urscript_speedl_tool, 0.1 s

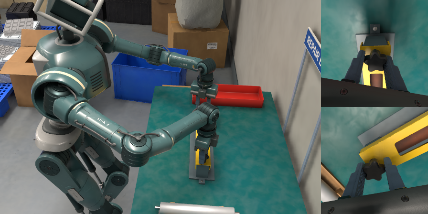R 165 924 954, 0 100 0, 38 0 93, 33. L 193 924 1270, 0 100 0, 94 0 -35, 34. Base. Camera 1827, 0 59 81, 100 0 0

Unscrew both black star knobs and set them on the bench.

speedl(in_tool([0.003, -0.002, 0.000, 0.00, 0.00, -2.02]), a=5) # right
rq_move(255) # right
speedl(in_tool([-0.002, -0.003, 0.000, 0.02, -0.02, -2.03]), a=5) # left
rq_move(252) # left
set_base([0.000, 0.000, 0.00])
